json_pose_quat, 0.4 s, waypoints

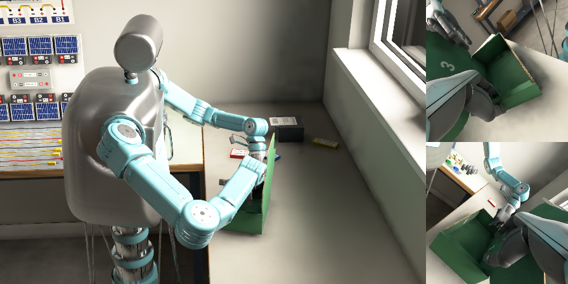R 413 -45 946, 4 16 -99, 11 98 17, 27, tips 16 18 124, 15 76 125, 6 43 75. L 432 128 850, 1 8 -100, -6 99 8, 0, tips 13 -32 123, 18 -48 120, 6 -46 63. Base. Camera 349 -1428 1898, -3 88 -48, 100 3 -2
{"right": {"position": [0.413, -0.045, 0.946], "rotation": [0.016, 0.056, 0.995, 0.083], "gripper": 0.027, "thumb": [0.016, 0.018, 0.124], "index": [0.015, 0.076, 0.125], "middle": [0.006, 0.043, 0.075]}, "left": {"position": [0.432, 0.128, 0.850], "rotation": [0.006, -0.028, 0.999, 0.042], "gripper": 0.000, "thumb": [0.013, -0.032, 0.123], "index": [0.018, -0.048, 0.120], "middle": [0.006, -0.046, 0.063]}, "base": [0.000, 0.000, 0.000]}

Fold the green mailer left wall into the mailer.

{"right": {"position": [0.396, -0.012, 0.939], "rotation": [0.026, 0.012, 0.989, 0.144], "gripper": 0.026, "middle": [0.006, 0.044, 0.074]}, "left": {"position": [0.433, 0.122, 0.845], "rotation": [0.006, -0.030, 0.992, 0.121], "thumb": [0.020, -0.066, 0.107], "index": [0.023, -0.027, 0.106]}}
